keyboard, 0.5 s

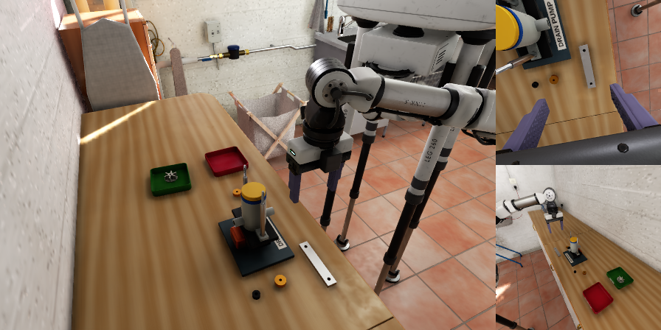R 123 407 461, 0 100 0, 92 0 39, 78. Base. Camera 1561, -1 60 80, 100 2 0

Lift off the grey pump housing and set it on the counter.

> a94 r3 w48
